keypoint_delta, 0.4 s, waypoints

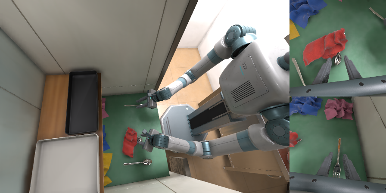R 67 1010 377, -62 79 -2, -3 0 100, 36. L 92 1011 123, -34 93 15, 40 0 92, 45. Base. Camera 1850, 11 91 40, 99 -12 0

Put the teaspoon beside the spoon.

R509466487505503493503502502 L497516501500501500500501501
